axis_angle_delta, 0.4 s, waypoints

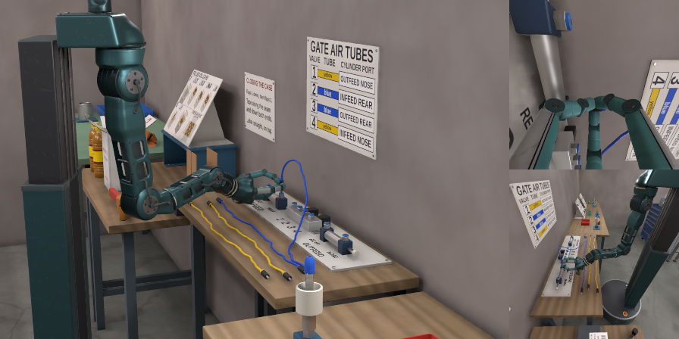R 504 323 86, 95 32 3, 13 -47 87, 5, tips 0 -6 146, 6 4 148, -16 10 152. Base. Camera 398 -2044 697, 1 97 -23, 100 -1 -1

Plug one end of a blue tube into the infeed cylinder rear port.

position: 0.0 -0.2 -1.7; rotation: -0.53 0.85 0.02 2.1; gripper: 3.3; thumb: 0.0 2.2 -1.7; index: -3.1 -1.8 -3.1; middle: 4.2 -2.4 -3.7
base: 0.0 0.0 0.0
